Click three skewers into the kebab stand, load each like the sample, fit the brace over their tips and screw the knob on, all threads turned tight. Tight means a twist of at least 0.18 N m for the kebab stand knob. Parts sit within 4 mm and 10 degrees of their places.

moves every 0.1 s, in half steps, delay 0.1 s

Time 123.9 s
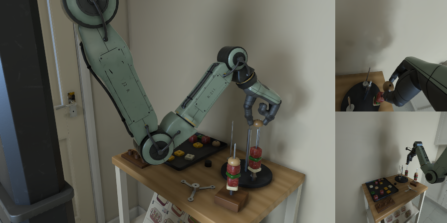C518 R576585471499598518600500503018t520529648i520579650m508554576r487552568e486586432

Rt501509499i501493499
Rt501505499i501496499
Rt500504499i500497499m500500502r500499502
Ri500496499m500499503r500499503
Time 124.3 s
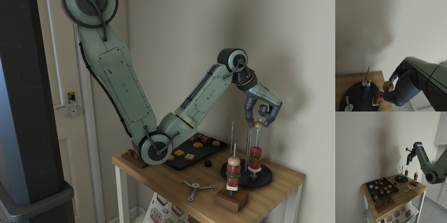C518 R576586471500598518600500502019t520529649i520580650m508554576r487552568e486586431

Rm500499503r500499503
Rm500500503
hold
R500506500
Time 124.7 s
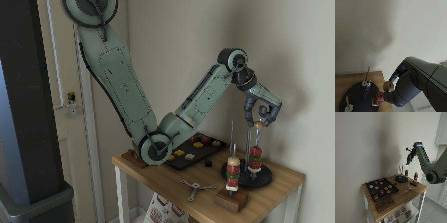C518 R576586471500598517600500502019t520529648i520580650m508553580r487551571e486586431

R498516500
R499524498
R500528498
R500540500
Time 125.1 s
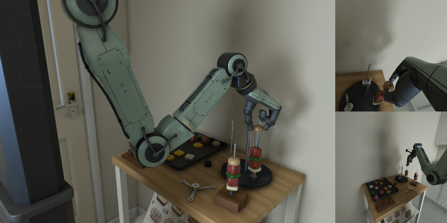C518 R576590471500598517600500502019t520529648i520580650m508553580r487551571e483587430

R500558500
R500562500
R498558500
R500540500
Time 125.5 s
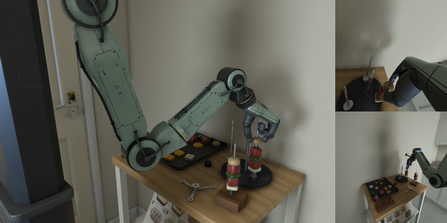C518 R576603471499598517600500502019t520529648i520580650m508553580r487551571e476589428

R500518500
Rr500499501
hold
hold
Rt500502500i500497500
